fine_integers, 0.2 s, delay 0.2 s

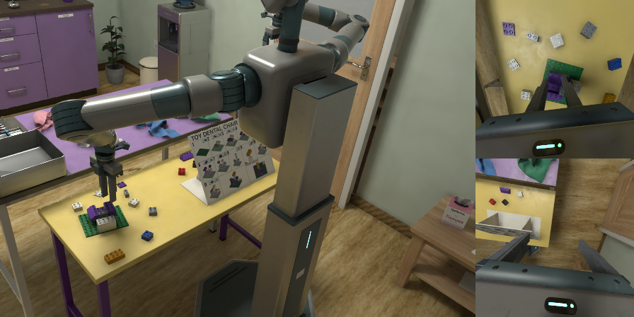R 444 -420 466, 0 0 -100, 0 -100 0, 128. L 444 447 93, 0 0 -100, -98 -17 0, 36. Base. Camera -763 1055 1134, 57 -62 -54, -69 -72 9
44419,-41971,46615,31403,-6,-33,12800,44351,44707,9253,-24052,20191,6,3634,0,0,0

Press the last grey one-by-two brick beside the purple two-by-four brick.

44452,-41989,46586,31401,-4,-21,12800,48833,37145,6940,-29653,10422,80,3634,5,3,-1
